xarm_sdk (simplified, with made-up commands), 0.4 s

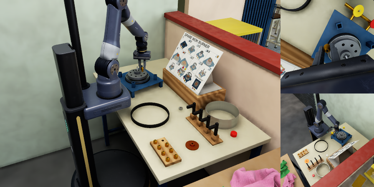R 359 137 198, 0 -1 -100, -77 63 -1, 19. Base. Camera -369 -1248 965, 39 76 -53, 88 -47 -2
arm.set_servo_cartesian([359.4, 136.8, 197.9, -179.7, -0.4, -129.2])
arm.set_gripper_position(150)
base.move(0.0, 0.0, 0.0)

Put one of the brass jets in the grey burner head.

arm.set_servo_cartesian([368.7, 235.4, 215.8, -179.8, 0.1, -129.2])
arm.set_gripper_position(0)
base.move(0.1, 0.0, 0.0)
